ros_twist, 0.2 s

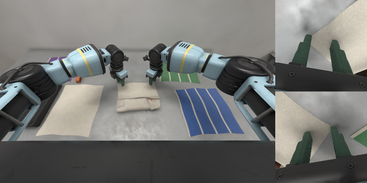R 600 -100 830, 0 0 -100, 78 -62 0, 34. L 588 110 832, 0 0 -100, -70 -71 0, 34. Base. Head 0 55. Camera 181 0 1312, 57 0 -82, 0 -100 0

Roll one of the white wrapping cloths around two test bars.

right_twist: {linear: {x: -0.008, y: 0.000, z: 0.001}, angular: {x: 0.00, y: 0.00, z: 0.66}}
right_gripper: {position: 0.034}
left_twist: {linear: {x: -0.006, y: -0.001, z: 0.001}, angular: {x: 0.00, y: 0.00, z: -0.65}}
left_gripper: {position: 0.034}
cmd_vel: {linear: {x: 0.000, y: 0.000}, angular: {z: 0.00}}
head: {pan: 0.00, tilt: 0.00}
